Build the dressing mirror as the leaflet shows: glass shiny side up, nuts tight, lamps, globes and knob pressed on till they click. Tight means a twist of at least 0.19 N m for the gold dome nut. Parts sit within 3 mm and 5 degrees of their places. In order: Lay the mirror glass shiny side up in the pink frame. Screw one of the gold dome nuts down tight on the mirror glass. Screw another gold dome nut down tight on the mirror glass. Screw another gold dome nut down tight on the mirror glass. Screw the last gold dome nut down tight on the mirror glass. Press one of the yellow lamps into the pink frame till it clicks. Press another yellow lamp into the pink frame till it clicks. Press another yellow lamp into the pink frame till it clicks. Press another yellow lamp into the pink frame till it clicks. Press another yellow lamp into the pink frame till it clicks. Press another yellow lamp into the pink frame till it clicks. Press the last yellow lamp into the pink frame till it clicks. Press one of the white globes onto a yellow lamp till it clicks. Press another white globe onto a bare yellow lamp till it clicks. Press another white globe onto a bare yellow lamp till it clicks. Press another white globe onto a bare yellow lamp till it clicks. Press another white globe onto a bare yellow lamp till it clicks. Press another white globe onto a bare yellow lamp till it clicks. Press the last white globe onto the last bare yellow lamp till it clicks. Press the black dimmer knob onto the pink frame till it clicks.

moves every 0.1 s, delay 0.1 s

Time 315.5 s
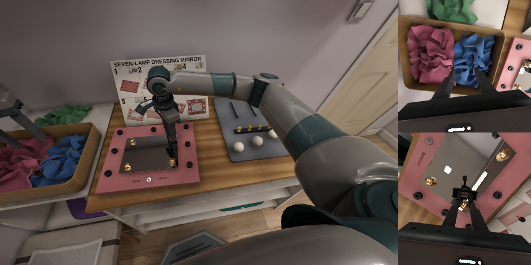C549 R470629356500600500436500577033e554572359 L357604331500600500590500543060e339556249 E481549

R501499500500433501500
R501499499500433501500
R501499499500433501500
R501499499500433500500
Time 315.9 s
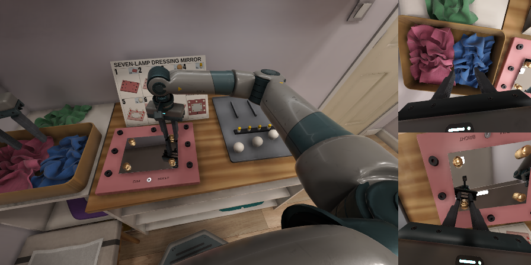C549 R470629356500600500400500507033e555569360 L357605331500600500590500543060e339556249 E481549

R501499499500433500500
R501499499500433500500
R502499500500433500500
R502499500500433501500
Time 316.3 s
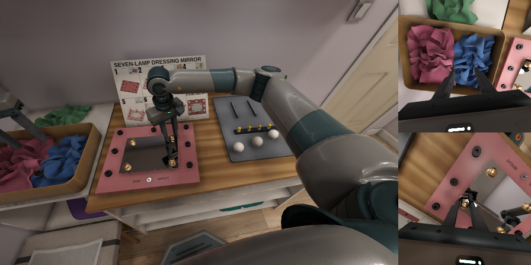C549 R470629356500600500427500432033e555567360 L357605331500600500590500543060e339556249 E481549

R501499500500434501500
R501499499500434500500e499492501
R501499499500433500500
R501499499500433500500
